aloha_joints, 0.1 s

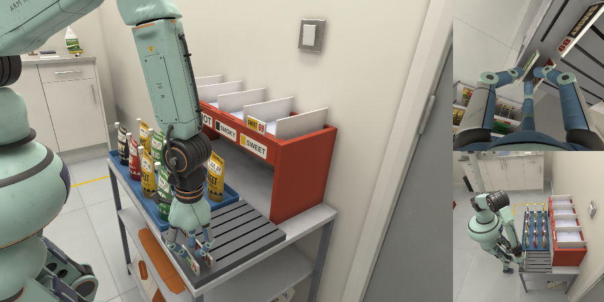R joints 46 52 112 17 13 -63, 285 -326 73, 0 0 -100, 100 -1 0, 21, tips 0 -18 146, 16 9 146, -16 9 146. Torso joints 306. Base. Camera 57 -773 571, 52 73 -44, 82 -58 2
[0.806, 0.907, 1.950, 0.305, 0.229, -1.093, 0.14, 0.000, -0.018, 0.146, 0.016, 0.009, 0.146, -0.016, 0.009, 0.146, 0.306, 0.000, 0.000, 0.000]

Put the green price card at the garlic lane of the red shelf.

[0.800, 0.934, 1.940, 0.291, 0.209, -1.083, 0.15, 0.000, -0.019, 0.146, 0.015, 0.010, 0.146, -0.015, 0.010, 0.146, 0.306, 0.000, 0.000, 0.000]
